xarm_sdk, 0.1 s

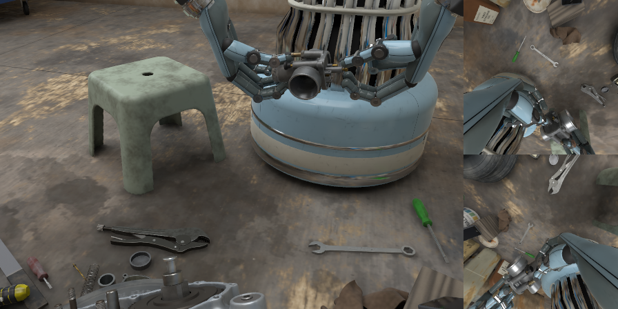R 405 -84 360, -12 99 1, -18 -1 -98, 27, tips 16 71 126, 25 115 127, 7 115 127, -11 107 122, -28 110 106. L 416 25 369, -9 -98 -17, 35 -19 92, 18, tips 17 -72 126, 26 -106 127, 7 -107 127, -9 -63 72, -21 -61 62. Camera 1048 30 581, -82 -26 -52, -30 95 0
right.set_servo_cartesian([404.6, -84.3, 359.5, -89.3, 10.1, 7.2])
right.set_gripper_position(215)
right.move_thumb(16.3, 71.0, 125.9)
right.move_index(24.7, 115.2, 126.8)
right.move_middle(6.6, 114.5, 126.8)
right.move_ring(-11.1, 107.1, 122.5)
right.move_little(-28.0, 109.9, 106.1)
left.set_servo_cartesian([415.7, 25.2, 369.4, 100.6, 21.2, -1.6])
left.set_gripper_position(140)
left.move_thumb(16.5, -71.9, 126.1)
left.move_index(25.8, -105.9, 127.2)
left.move_middle(6.9, -106.6, 127.4)
left.move_ring(-9.4, -63.3, 71.5)
left.move_little(-20.7, -61.0, 62.5)

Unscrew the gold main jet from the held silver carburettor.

right.set_servo_cartesian([404.6, -84.7, 360.3, -89.1, 10.0, 7.2])
right.set_gripper_position(95)
right.move_thumb(18.2, 84.2, 123.3)
right.move_index(23.4, 97.4, 123.5)
right.move_middle(7.1, 103.2, 123.2)
right.move_ring(-11.1, 107.6, 122.4)
right.move_little(-27.9, 109.8, 106.1)
left.set_servo_cartesian([415.7, 22.7, 373.2, 99.4, 8.5, -4.0])
left.set_gripper_position(141)
left.move_index(25.8, -106.0, 127.2)
left.move_middle(6.9, -106.5, 127.4)
left.move_ring(-9.5, -63.3, 71.7)
left.move_little(-19.9, -61.1, 62.4)
